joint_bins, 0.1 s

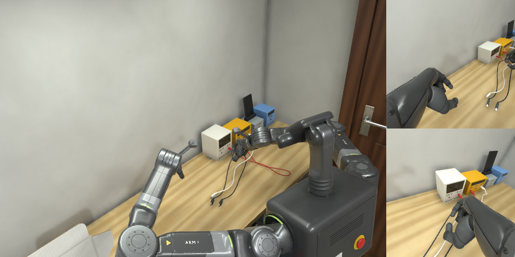R joints 90 39 -80 110 46 -80 114, 574 -99 102, 23 45 -87, 84 -54 -5, 8, tips 18 31 106, 18 64 107, 7 43 74, -10 40 66, -21 39 59. L joints 141 68 -115 119 91 -54 60, 485 221 231, 8 -38 -92, -100 1 -9, 14, tips 15 -27 124, 16 -68 126, 7 -43 74, -10 -40 66, -21 -39 60. Torso joints 208. Base. Camera -401 651 1012, 74 -43 -52, -53 -84 -7

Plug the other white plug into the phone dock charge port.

127 125 126 129 130 134 118 21 128 128 128 128 128 128 128 128 128 128 128 128 128 128 128 127 128 128 128 127 128 128 37 128 128 128 128 128 128 128 128 128 128 128 128 128 128 128 129 128 128 128
